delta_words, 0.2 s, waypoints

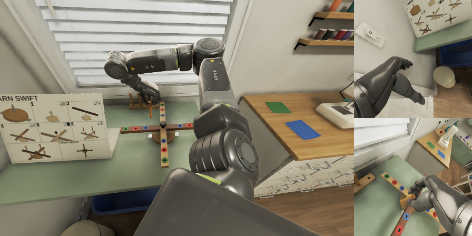R -116 368 492, -9 99 10, 96 6 29, 11, tips 15 33 124, 24 59 125, 6 61 125, -10 42 56, -22 42 51. L -481 341 -167, 1 100 0, 61 0 -79, 96, tips 15 12 123, 21 -106 124, 4 -106 125, -13 -107 122, -28 -104 102. Base. Head -62 43. Camera 1383, 3 69 72, 100 -4 0

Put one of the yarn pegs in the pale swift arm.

R right 13 up 4 near 60 tipnear 1 cw 3 close 11t502514495i499493498m500493497r500500500l501499501 L right 0 B500500500
